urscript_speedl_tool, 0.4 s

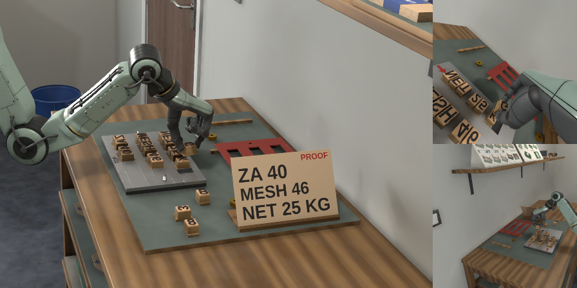R -30 727 1618, 2 100 2, 87 -3 49, 13, tips 20 34 148, 20 78 150, 8 54 76, -14 52 68. Base. Camera 819, 2 41 91, 100 -5 0

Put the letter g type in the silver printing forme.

speedl(in_tool([-0.056, -0.045, 0.011, -0.01, -0.01, 0.46]), a=5)
rq_move(255)
set_thumb([0.000, -0.010, 0.003])
set_index([0.000, 0.009, 0.002])
set_middle([0.000, 0.000, 0.000])
set_ring([0.000, 0.000, 0.000])
set_base([0.000, 0.000, 0.000])
